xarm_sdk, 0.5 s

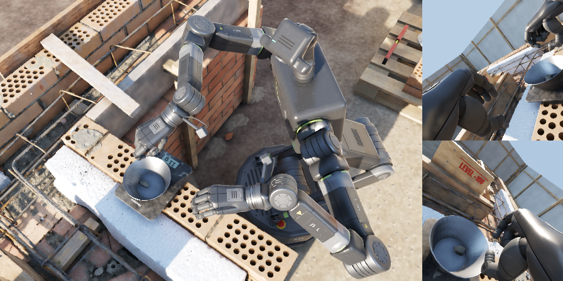R 593 160 135, 36 9 -93, 82 44 36, 12, tips 18 28 107, 18 66 108, 6 44 74, -10 40 66, -22 39 60. L 448 358 163, 55 -7 -83, -82 12 -56, 34, tips 15 -23 124, 21 -71 125, 4 -71 125, -12 -71 121, -28 -74 109. Camera 476 746 1111, -7 -53 -85, -99 17 -2
right.set_servo_cartesian([592.7, 159.6, 135.4, 158.9, 4.5, 116.5])
right.set_gripper_position(105)
right.move_thumb(17.7, 27.8, 106.9)
right.move_index(17.8, 65.8, 107.5)
right.move_middle(6.3, 43.6, 74.1)
right.move_ring(-9.8, 40.5, 65.9)
right.move_little(-21.7, 39.5, 59.5)
left.set_servo_cartesian([448.2, 357.6, 162.6, -146.2, 0.4, -98.2])
left.set_gripper_position(297)
left.move_thumb(15.2, -22.6, 124.2)
left.move_index(21.2, -71.2, 125.4)
left.move_middle(4.1, -71.0, 124.9)
left.move_ring(-12.2, -71.1, 121.3)
left.move_little(-27.6, -73.6, 109.5)

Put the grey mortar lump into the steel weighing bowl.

right.set_servo_cartesian([550.4, 106.6, 170.5, 141.6, -4.0, 116.4])
right.set_gripper_position(107)
right.move_thumb(17.6, 27.3, 106.9)
right.move_middle(6.3, 43.7, 73.9)
right.move_ring(-9.8, 40.7, 65.8)
right.move_little(-21.6, 39.5, 59.7)
left.set_servo_cartesian([447.8, 358.3, 162.6, -146.2, 0.4, -98.2])
left.set_gripper_position(301)
left.move_thumb(15.3, -22.5, 124.2)
left.move_index(21.3, -71.5, 125.8)
left.move_middle(4.1, -71.1, 124.9)
left.move_ring(-12.2, -71.2, 121.3)
left.move_little(-27.7, -73.5, 109.5)
